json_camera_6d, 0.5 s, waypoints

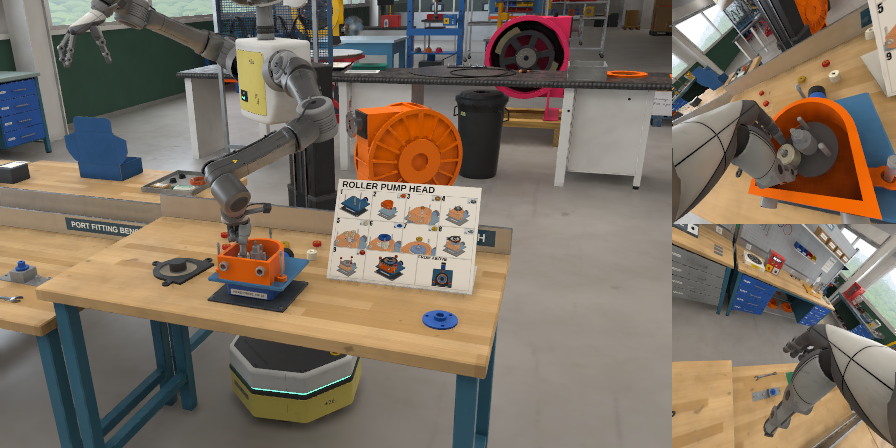R -735 -483 1805, 2 93 36, -84 21 -50, 104, tips 9 -10 133, 25 112 135, 7 113 135, -11 113 131. L -252 80 1667, 2 94 35, 15 34 -93, 22, tips 14 -25 134, 16 -78 135, 7 -49 68, -11 -47 60. Base. Camera 1638, -2 -93 -35
{"right": {"position": [-0.735, -0.483, 1.805], "rotation": [0.540, 0.289, -0.790, -0.841, 0.211, -0.498], "gripper": 0.104, "thumb": [0.009, -0.010, 0.133], "index": [0.025, 0.112, 0.135], "middle": [0.007, 0.113, 0.135], "ring": [-0.011, 0.113, 0.131]}, "left": {"position": [-0.252, 0.080, 1.667], "rotation": [0.988, -0.075, 0.134, 0.152, 0.344, -0.926], "gripper": 0.022, "thumb": [0.014, -0.025, 0.134], "index": [0.016, -0.078, 0.135], "middle": [0.007, -0.049, 0.068], "ring": [-0.011, -0.047, 0.060]}, "base": [0.000, 0.000, 0.000]}

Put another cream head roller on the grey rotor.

{"right": {"position": [-0.735, -0.483, 1.805], "rotation": [0.541, 0.289, -0.790, -0.841, 0.212, -0.498], "gripper": 0.104, "thumb": [0.009, -0.010, 0.133], "index": [0.025, 0.112, 0.135], "middle": [0.007, 0.113, 0.135], "ring": [-0.011, 0.113, 0.131]}, "left": {"position": [-0.253, 0.050, 1.656], "rotation": [0.988, -0.075, 0.138, 0.155, 0.351, -0.923], "gripper": 0.023, "thumb": [0.014, -0.024, 0.134], "index": [0.016, -0.078, 0.135], "middle": [0.007, -0.048, 0.078], "ring": [-0.011, -0.044, 0.070]}, "base": [0.000, 0.000, 0.000]}
